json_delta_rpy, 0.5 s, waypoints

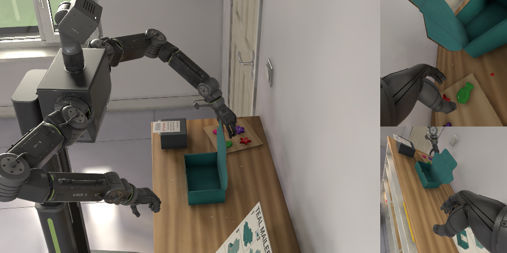R 298 -299 217, 4 4 -100, 74 67 5, 36, tips 13 15 104, 17 64 105, 4 63 105, -11 64 102, -23 66 92. L 546 285 86, 16 13 -98, -63 78 0, 52, tips 13 -7 105, 20 -72 105, 5 -72 105, -8 -34 56, -18 -33 51. Base. Camera 548 -1411 1397, -7 79 -60, 100 8 -2

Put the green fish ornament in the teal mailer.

{"right": {"position": {"x": 0.0, "y": -0.1, "z": 0.0}, "thumb": {"thumb_x": -0.4, "thumb_y": -0.7, "thumb_z": 0.8}, "index": {"index_x": 0.0, "index_y": -0.5, "index_z": -0.5}, "middle": {"middle_x": 0.0, "middle_y": -0.7, "middle_z": -0.5}, "ring": {"ring_x": 0.0, "ring_y": -0.7, "ring_z": 0.0}, "little": {"little_x": 0.0, "little_y": 0.2, "little_z": 0.0}}, "left": {"position": {"x": -1.8, "y": -0.6, "z": -66.3}, "thumb": {"thumb_x": 0.0, "thumb_y": -0.5, "thumb_z": 0.0}, "index": {"index_x": 0.0, "index_y": -0.4, "index_z": 0.1}, "middle": {"middle_x": 0.0, "middle_y": 0.2, "middle_z": 0.0}, "ring": {"ring_x": 0.1, "ring_y": -0.1, "ring_z": 0.7}, "little": {"little_x": 0.0, "little_y": -0.4, "little_z": 0.7}}}
